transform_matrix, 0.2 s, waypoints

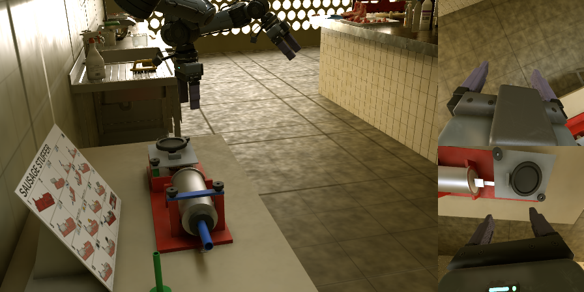R 231 -193 273, 0 0 -100, -71 71 0, 75. L 466 275 347, 64 6 -77, -3 -99 -10, 94. Base. Camera 748 -1402 643, -31 88 -37, 95 32 -4
right matrix: -0.707 -0.707 0.002 0.231 -0.707 0.707 -0.004 -0.193 0.002 -0.004 -1.000 0.273; gripper: 0.075
left matrix: 0.768 -0.031 0.640 0.466 -0.087 -0.995 0.057 0.275 0.635 -0.099 -0.766 0.347; gripper: 0.094
base: 0.000 0.000 0.000

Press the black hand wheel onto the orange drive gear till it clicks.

done
